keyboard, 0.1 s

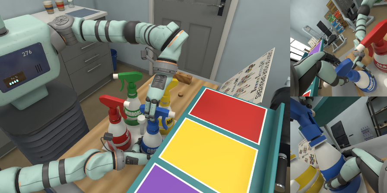R 17 533 353, 55 25 80, 82 0 -57, 74, tips 13 -5 104, 20 81 105, 6 83 105. L 20 365 355, 0 100 0, 34 0 94, 38, tips 13 -15 105, 20 -65 106, 5 -65 106. Base. Camera 607, -1 66 76, 100 2 0

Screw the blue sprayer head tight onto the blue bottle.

R> x17 thumb 0 3 0 index 0 -1 0 middle 0 -2 -1 L> z18
